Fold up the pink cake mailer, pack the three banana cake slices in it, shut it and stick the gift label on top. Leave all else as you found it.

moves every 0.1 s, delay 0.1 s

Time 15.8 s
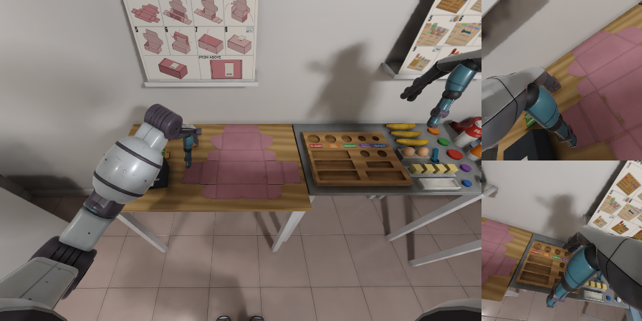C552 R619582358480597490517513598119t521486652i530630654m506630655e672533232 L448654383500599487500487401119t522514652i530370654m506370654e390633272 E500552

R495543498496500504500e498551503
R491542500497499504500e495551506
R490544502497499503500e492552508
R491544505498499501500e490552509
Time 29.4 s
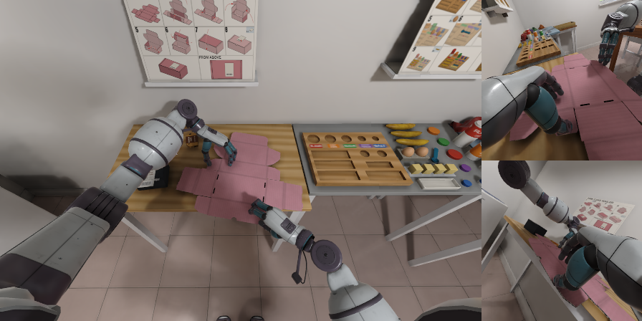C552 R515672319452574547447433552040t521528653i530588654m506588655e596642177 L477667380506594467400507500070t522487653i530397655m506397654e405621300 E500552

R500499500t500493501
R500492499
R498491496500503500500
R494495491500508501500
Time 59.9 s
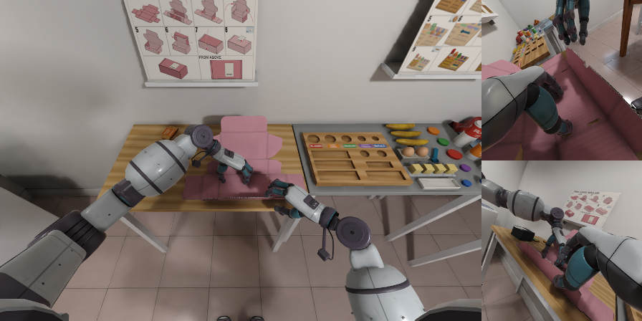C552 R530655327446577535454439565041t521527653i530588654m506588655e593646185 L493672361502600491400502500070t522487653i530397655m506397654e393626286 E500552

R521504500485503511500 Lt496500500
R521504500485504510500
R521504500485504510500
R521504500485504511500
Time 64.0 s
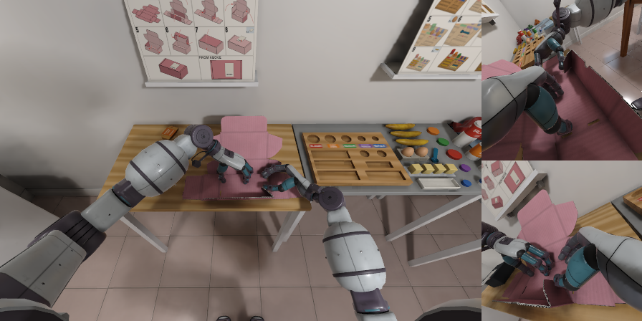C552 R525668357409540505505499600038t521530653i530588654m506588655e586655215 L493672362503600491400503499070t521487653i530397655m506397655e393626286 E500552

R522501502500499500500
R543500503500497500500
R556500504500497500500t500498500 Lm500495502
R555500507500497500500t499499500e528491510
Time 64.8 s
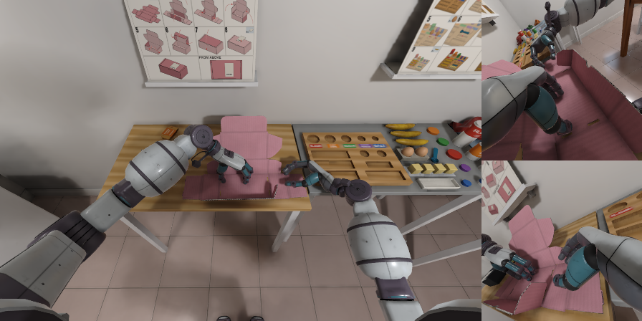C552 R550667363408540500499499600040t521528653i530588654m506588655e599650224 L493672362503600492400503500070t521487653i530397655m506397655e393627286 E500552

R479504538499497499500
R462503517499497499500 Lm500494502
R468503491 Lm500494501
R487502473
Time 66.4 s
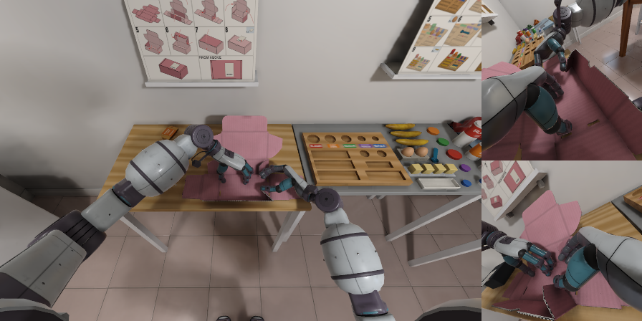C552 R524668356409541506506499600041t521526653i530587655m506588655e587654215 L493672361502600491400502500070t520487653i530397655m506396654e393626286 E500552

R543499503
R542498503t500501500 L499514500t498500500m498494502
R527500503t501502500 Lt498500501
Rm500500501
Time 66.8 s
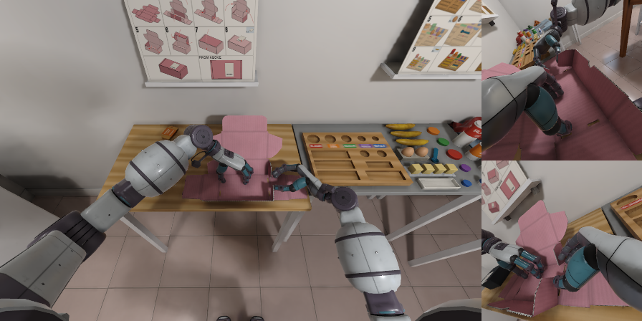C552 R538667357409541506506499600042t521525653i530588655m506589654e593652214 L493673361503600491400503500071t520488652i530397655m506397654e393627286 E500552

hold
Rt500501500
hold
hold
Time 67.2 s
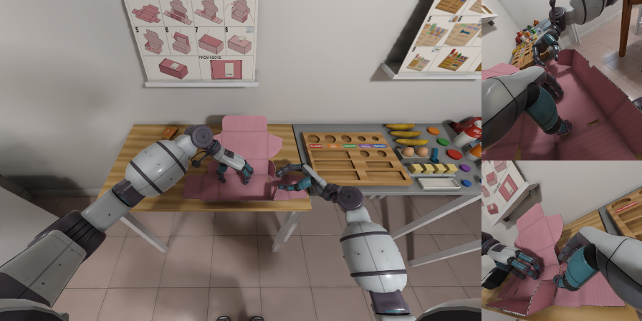C552 R541667357409540505506499600041t522527653i530588655m506589655e595652215 L493672361502600491400502501070t520487653i530397655m506396654e393626286 E500552

R517495491t500496500i500504500m500503500 L498492494t500497500i500503500m500502501
R531488481t500493500i500507500m500507500 L497471488t501493500i500507500m500506500
R528476481502497498500t500490500i500510500m500509500 L498455486497497498500t502490500i500510500m501512499
R513470488504493496500t500489500i500510500m500510500 L498453487496494496500t501489500i500511500m500512499
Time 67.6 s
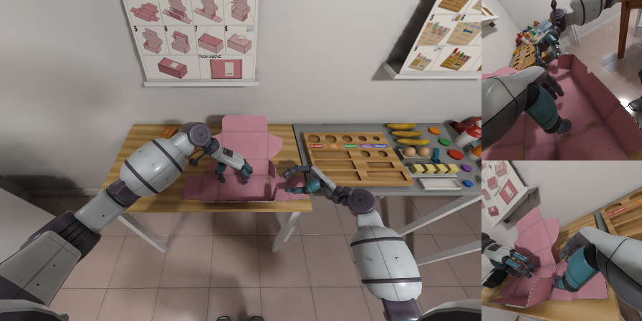C552 R549663351409541506506499600050t521523653i530593655m506594655e599649209 L492665357503600490400503500061t521483653i530402655m505400655e391625284 E500552

R503474495506488494500i500508500m500508500 L494466489493490494500t500490500i500511500m500511500
R500480499508486492500t500495500 L490475493490487492500t500491500i500505500m500510500
R498484501508484491500 L486482493489485491500t500493500i500505500m500505500
R497484500508484491500 L482485492489484491500t500497500i500504500m500504500
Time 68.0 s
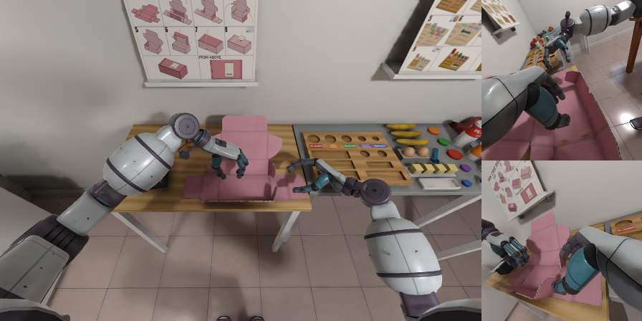C552 R550653349413550496489490599069t521513653i530603655m506603655e608645212 L490651353513597482402511485037t521471653i530413655m506415654e385623281 E500552

R494485500508484491500 L478488491490484491500t500501500i500501500m500501500
R491486501509484492500 L475493492489484491500t501492498i500506498m500504499
R488488504509484492500 L473498493490484491500t500499500i500501500m500501500
R486491505508484491500 L472501494490484491500t500497500i500503500m500501500
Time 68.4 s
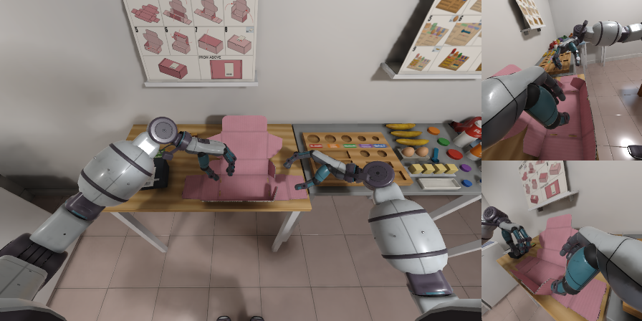C552 R548647349422561484466480592070t521513653i530603655m506603655e615642224 L482645350530592474410519461027t522465652i530418654m506418654e377624271 E500552

R484494506508484491500 L471502494490484491500t499502501i500498501m500499501
R483495505509484491500 L472503493490484491500
R483497505509484491500 L472504493490484491500m500499500
R483498505508484491500e498495532 L472503493490484491500t500501500
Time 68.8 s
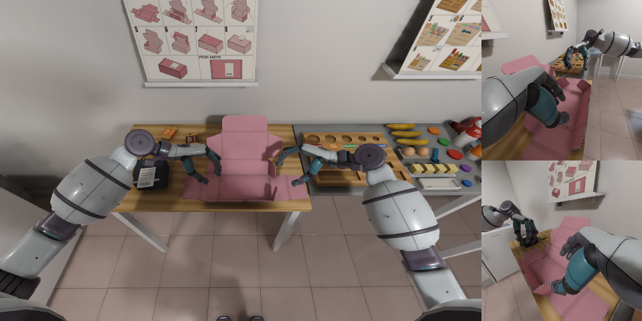C552 R542645351436573477444475579070t521513653i530603655m506603655e618639236 L471645347547583471423522440029t521467653i530417655m506417655e369624255 E500552

R483500506508485491500 L472503493490484491500
R482501506508485491500 L472505493490485491500
R483501505509484491500 L473507492490485491500
R483500505509484491500 L475510491490484491500
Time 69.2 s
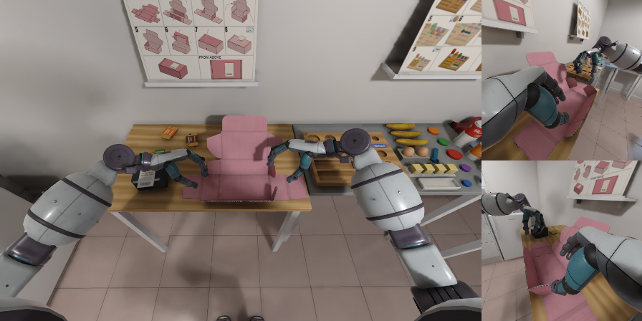C552 R536645353451583474425475561070t521513653i530603655m506603655e618637250 L461646345564572472442522422031t521467653i530417655m506417654e363623241 E500552

R483501504509485491500 L479515490490484491500
R483502504508485491500 L484520489490484491500
R483503504508484491500 L490524489491484492500
R483503504509484491500 L496527490491485492500
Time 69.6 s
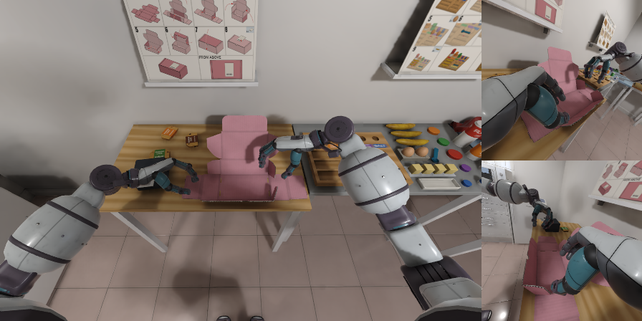C552 R530646355468592476411479540070t521513653i530603655m506603655e616634262 L453652341578559479463516408031t521467653i530417655m506417654e361623225 E500552

R483505503509485491500 L501528490490485491500
R483506502509485491500 L504527491490484491500
R484506502509484491500 L505527490490484492500
R483508502508485491500 L504526491491485493500
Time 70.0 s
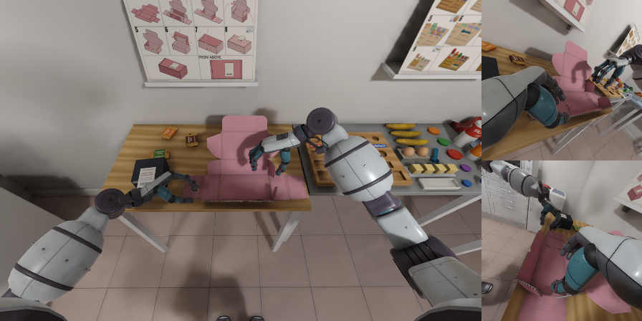C552 R523648356485597483402488517070t521513653i530603655m506603655e612631272 L454662338588547490485506401031t521467653i530417655m506417654e366627212 E500552

R479512503507487493500 L502517494495490495500
R475518505505490495500 L501507497498496498500
R482527506503495497500
R492537505 L500501500
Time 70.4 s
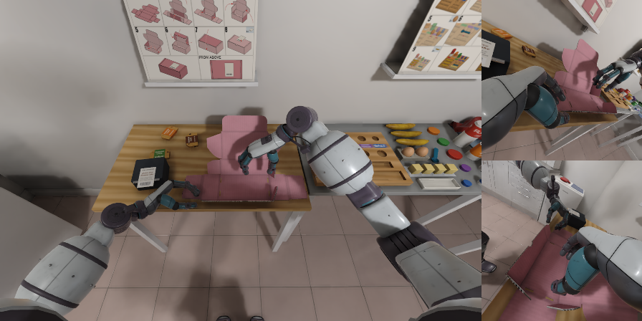C552 R515654359496599490400496499070t521513653i530603655m506603655e607630281 L454667337591541497497500400031t521467653i530417655m506417654e370630205 E500552

R499542504
R501540504
R501530503
R500520501
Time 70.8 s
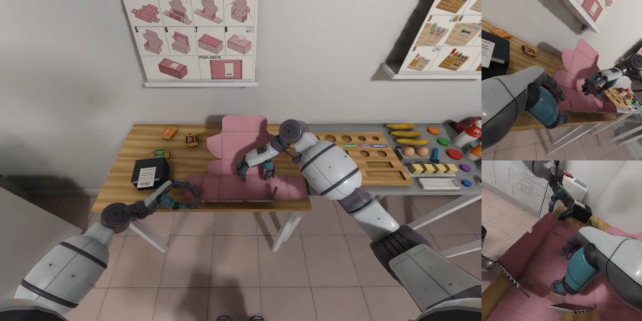C552 R514670360497599490400497499070t521513653i530603655m506603655e603633279 L454667336591541497497500400031t521467653i530417655m506417654e369629205 E500552

R500513500
R500513499
hold
R501511499
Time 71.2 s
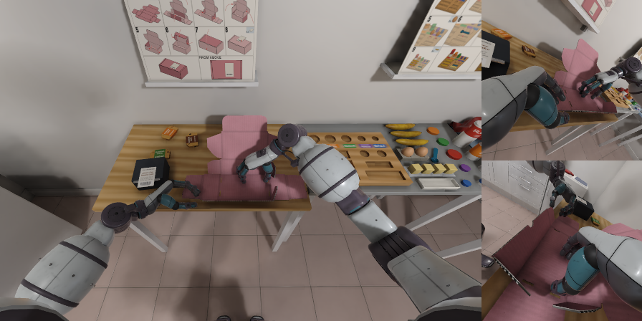C552 R514674362498600491400497500070t521512653i530603655m506603655e603634279 L455667337591541497497500400031t521467653i530417655m506417654e370630206 E500552

hold
hold
hold
hold
L500499503
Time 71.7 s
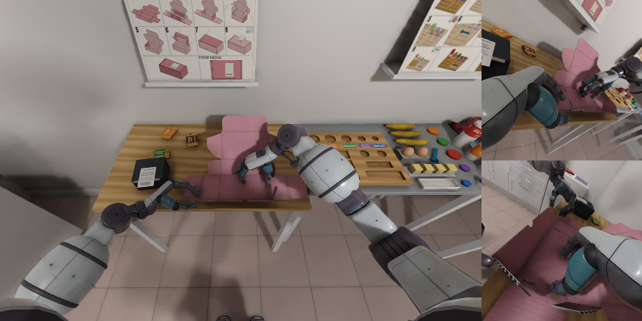C552 R514673361498600492400498500070t521512653i530603655m506603654e603634279 L455667337591541497497500400031t521467653i530417655m506417654e370630205 E500552

L500498504
hold
Rt500501501
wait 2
Rt500501500 L512502503
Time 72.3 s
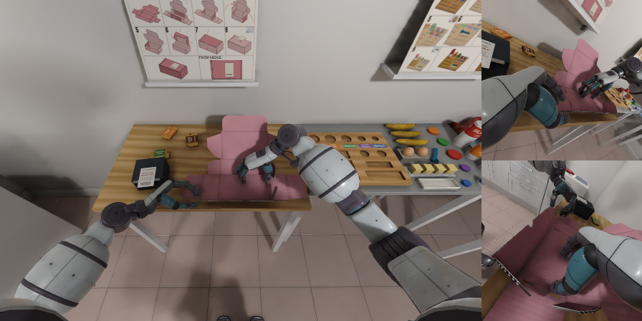C552 R514673361498600492400498500070t521513653i530603655m506603654e603634279 L455667337591541497497500400031t521467653i530417655m506417654e370629206 E500552

L523503504
L530503504
Rm500501501 L527503506
L517502517
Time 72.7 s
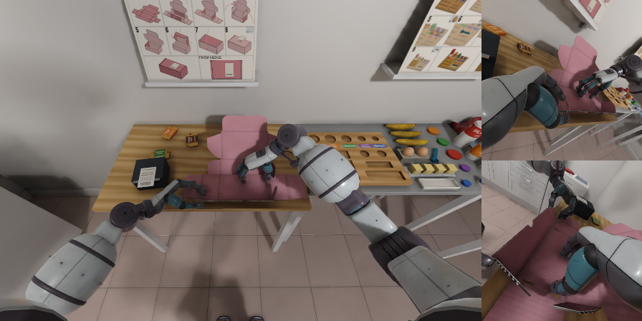C552 R514673361498600492400498500070t521513653i530603655m506603654e603634279 L462668338591541497497500400031t521467653i530417655m506417654e372632208 E500552

L507501530
L502500537
L505501537
L514501531500498500500t500497500
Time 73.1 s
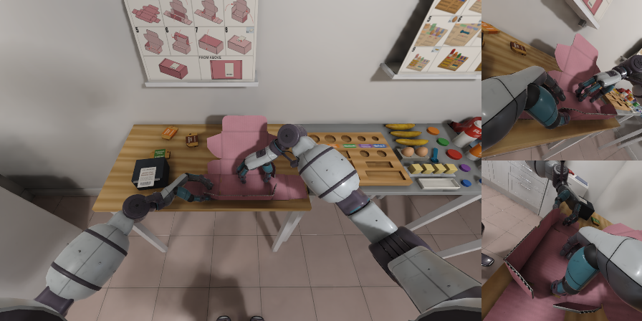C552 R515673361498600492400498500070t521513653i530603655m506603654e603634279 L467668347591541497496500400033t521469654i530417655m506417654e376636217 E500552

L524501522500497501500
R501511499 L530501511500494501500t501495499
Rt499501500 L532501504500491501500
L530501500500491500500t501497499
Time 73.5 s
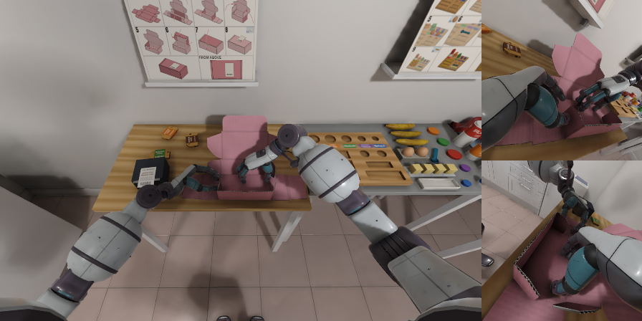C552 R515673361498600492400498500070t522513653i530603655m506603654e603634278 L475668356591541500500500400031t521467653i530417655m506417654e381639225 E500552

Rm499501501 L526499500500494500500
L516500501500497500500t500501500
L503500501
L478500502500501503500t500502501
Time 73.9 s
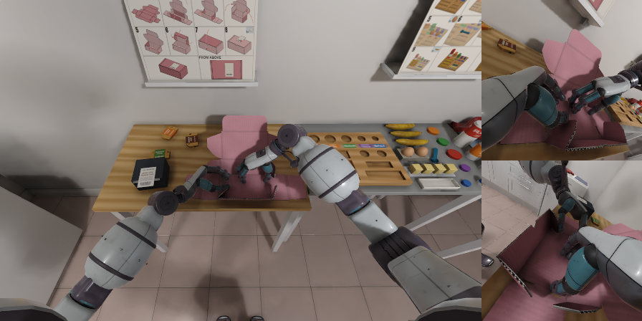C552 R514673361498600492400498500070t521513653i530603655m505604654e602634279 L484668357591541508509500400028t522464652i530417655m506417654e388644223 E500552

L456499502500503506500t500502501
L443497504500505509500t500502501
L445497507499506512500
L456497522499507514500t500501500
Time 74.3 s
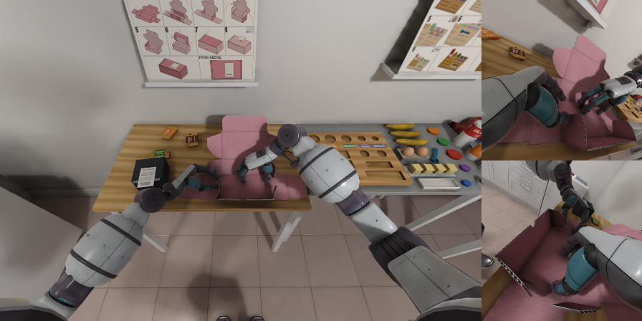C552 R514673361498600492400498500070t521512653i530603655m505603655e603634279 L470668357588548505505500400030t521467653i530417655m506417654e377637224 E500552

Rm501501501 L468499537499507513500
L482500551500505508500
Rt500502501m501501500 L496502553500502504500
L520503539
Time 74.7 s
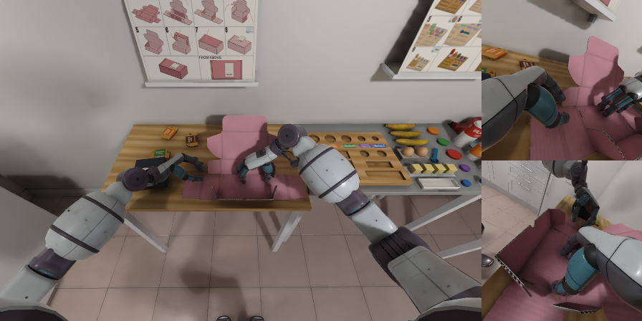C552 R514673361498600492400498500070t522512653i530603655m506603655e603634278 L456667369579561498497500400031t521468653i530417655m506417654e369630238 E500552

L538503518
L533503493
L515501476
Rt498501500 L502500466
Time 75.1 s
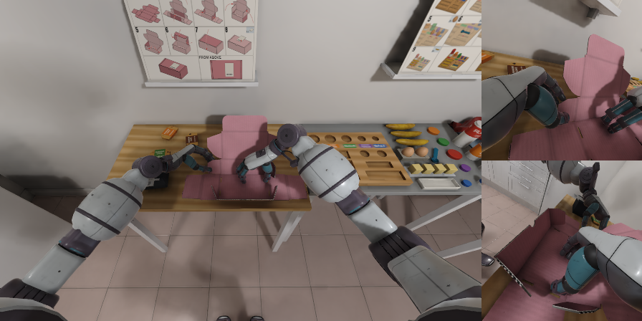C552 R514673361499600492400499500070t522513654i530603655m506604654e602633279 L466668378579562497496500400031t521468653i530417655m506417654e377634248 E500552

L502500465500500499500
Rm499500501 L507501469499500496500
L514503474499500492500i500503499
Rt499501500 L520504482499498488500
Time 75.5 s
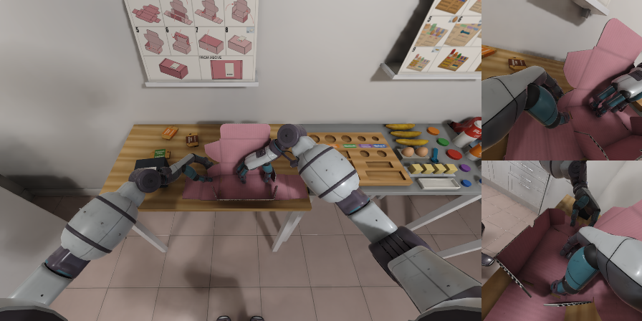C552 R515673361499600492400499500070t521513654i530603655m506603654e603634279 L467668364579561498497500400032t521468653i530414655m506417654e374633236 E500552

L523505488500496485500i500506499
L524504493500494486500
L526505494500493489500
L527504494500494494500t497507501
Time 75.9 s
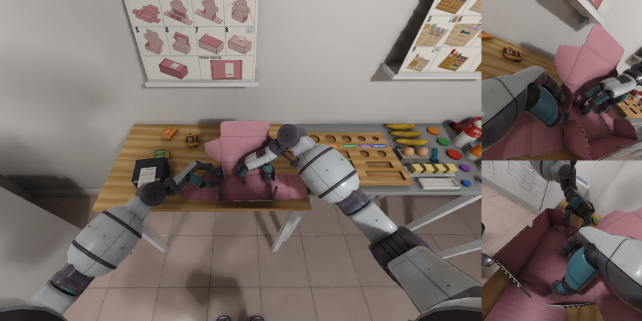C552 R515673361498600492400498499070t521512653i530603655m506603654e603634279 L475668359589546502503500400023t524461652i530419654m506417654e379638228 E500552

Rt499502500 L525503494500496498500t496509501i500499500
L516500497t496508501
L504501500500499500500i500498500
L485501502
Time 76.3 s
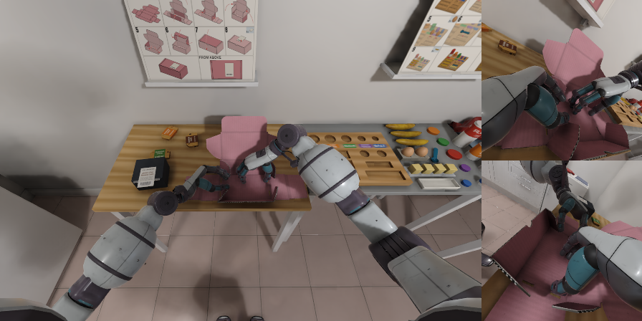C552 R514673361498600492400498499070t521512653i530603655m506603654e603634279 L484668357591541508509500400030t521468653i530419654m506417654e387643223 E500552

Rt500502500m500500501 L467500502
L457498503
L458498503t500499500
L474499503t501497499
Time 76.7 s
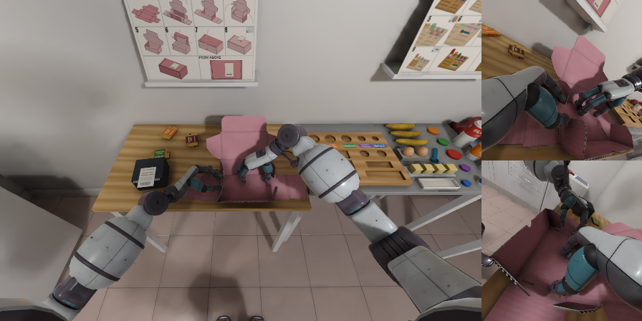C552 R514673361498600492400498499070t521512653i530603655m506603654e603634279 L474667357591541509509500400033t520471654i530418654m506417654e379638223 E500552

L490501502
Lt501498500
hold
hold
